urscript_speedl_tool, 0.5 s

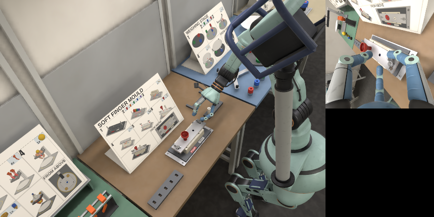R 52 1021 893, -64 61 -47, 50 79 36, 40, tips 0 -27 147, 24 14 147, -25 14 147. Base. Camera 1146, -9 73 68, 99 12 0

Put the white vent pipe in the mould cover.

speedl(in_tool([0.064, 0.139, -0.120, 0.02, 0.13, 0.08]), a=5)
rq_move(203)
set_thumb([0.000, 0.005, -0.002])
set_index([-0.007, -0.004, -0.001])
set_middle([0.005, -0.003, -0.002])
set_base([0.000, 0.000, 0.000])
